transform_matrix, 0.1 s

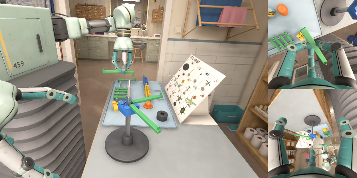R 350 -232 268, 18 55 -82, -70 65 29, 142, tips 0 -82 147, 71 41 146, -71 41 146. L 354 238 246, 3 -17 -99, 40 -90 17, 9, tips 0 18 145, 6 -8 141, -5 -8 141. Base. Camera 552 -400 471, -19 88 -43, 97 24 5
right matrix: -0.689 -0.703 0.176 0.350 -0.523 0.651 0.551 -0.232 -0.502 0.288 -0.816 0.268; gripper: 0.142; thumb: 0.000 -0.082 0.147; index: 0.071 0.041 0.146; middle: -0.071 0.041 0.146
left matrix: 0.914 0.405 0.034 0.354 0.405 -0.899 -0.169 0.238 -0.038 0.168 -0.985 0.246; gripper: 0.009; thumb: 0.000 0.018 0.145; index: 0.006 -0.008 0.141; middle: -0.005 -0.008 0.141
base: 0.000 0.000 0.000

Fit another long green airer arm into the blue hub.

right matrix: -0.689 -0.703 0.175 0.350 -0.522 0.650 0.552 -0.232 -0.502 0.289 -0.815 0.268; thumb: 0.000 -0.083 0.147
left matrix: 0.992 -0.118 -0.044 0.372 -0.124 -0.976 -0.177 0.172 -0.022 0.181 -0.983 0.250; gripper: 0.006; thumb: 0.000 -0.005 0.132; index: -0.012 0.007 0.126; middle: 0.012 0.006 0.127
